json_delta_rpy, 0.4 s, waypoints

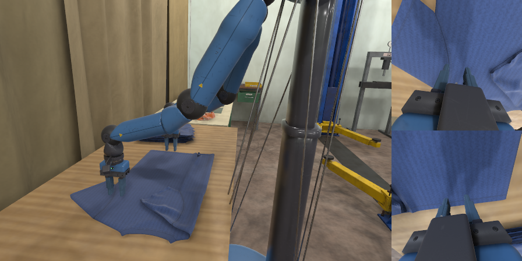R 472 -303 38, 0 -1 -100, 100 3 0, 36. L 541 185 38, 0 0 -100, -100 -3 0, 36. Base. Camera 99 944 535, 18 -94 -29, -98 -19 2

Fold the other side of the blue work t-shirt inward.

{"right": {"position": {"x": 19.3, "y": -2.6, "z": 10.1}, "rotation": {"roll": 0.5, "pitch": -0.1, "yaw": -1.0}}, "left": {"position": {"x": 5.3, "y": -1.9, "z": 10.7}, "rotation": {"roll": 0.0, "pitch": 0.0, "yaw": -1.0}}}
